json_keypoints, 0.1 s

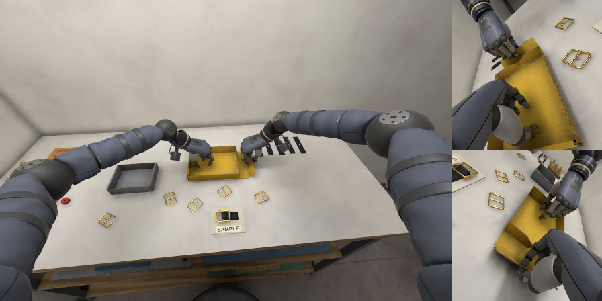R 602 -98 18, 1 0 -100, -6 100 0, 0, tips 16 36 122, 17 53 123, 6 44 68, -10 40 60, -21 40 54. L 589 93 17, 1 0 -100, -26 97 0, 19, tips 15 -23 124, 15 -70 125, 6 -44 74, -10 -40 66, -21 -39 60. Base. Head 0 46. Camera 123 0 579, 70 0 -72, 0 -100 0
{"right": {"points": [600.9, -97.5, 137.9, 602.4, -107.6, 17.9, 601.3, -87.6, 17.9], "thumb": [15.7, 35.9, 122.4], "index": [17.0, 52.6, 123.2], "middle": [6.4, 43.7, 67.8], "ring": [-9.9, 39.9, 60.1], "little": [-21.2, 39.8, 54.5]}, "left": {"points": [588.3, 93.0, 136.6, 584.5, 111.4, 16.5, 594.4, 74.1, 16.7], "thumb": [14.6, -23.5, 124.4], "index": [14.5, -70.4, 125.4], "middle": [6.5, -43.9, 74.4], "ring": [-9.6, -39.8, 66.5], "little": [-21.2, -39.5, 59.7]}, "base": [0.0, 0.0, 0.000], "head": [0.001, 0.804]}

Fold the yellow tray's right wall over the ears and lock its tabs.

{"right": {"points": [599.7, -76.0, 135.7, 602.0, -101.1, 17.9, 600.8, -80.1, 15.3], "thumb": [15.9, 33.7, 123.2], "index": [16.2, 54.7, 124.2], "middle": [6.3, 43.7, 65.7], "ring": [-9.9, 41.0, 58.1], "little": [-21.0, 39.8, 53.2]}, "left": {"points": [589.4, 93.2, 111.4, 584.0, 112.7, -8.4, 593.7, 75.7, -8.8], "thumb": [14.2, -27.5, 124.1], "index": [13.1, -78.5, 126.5], "middle": [6.4, -43.0, 73.8], "ring": [-9.6, -39.8, 66.6], "little": [-21.0, -39.5, 59.8]}}
